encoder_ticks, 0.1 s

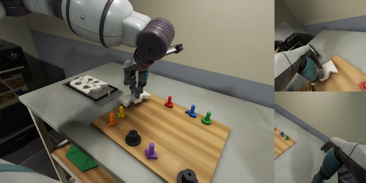R joints 10 66 83 126 80 -114 25, 383 -623 231, 1 1 -100, 94 -34 0, 119, tips 21 -14 152, 30 130 154, 6 130 155. L joints 148 5 -104 102 89 -106 146, 649 -134 66, 0 0 -100, -60 -80 0, 0, tips 22 -43 153, 24 -71 155, 9 -54 80. Torso joints 279. Camera 175 -281 362, 83 24 -51, 29 -96 3
2159,2803,2997,3481,2957,749,2332,119,21,-14,152,30,130,154,6,130,155,3729,2101,868,3213,3057,846,3707,0,22,-43,153,24,-71,155,9,-54,80,279

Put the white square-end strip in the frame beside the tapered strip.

2159,2803,2996,3481,2957,750,2332,119,21,-14,152,30,130,154,6,130,155,3744,2134,869,3256,3013,885,3614,0,22,-51,151,26,-62,152,9,-55,79,279
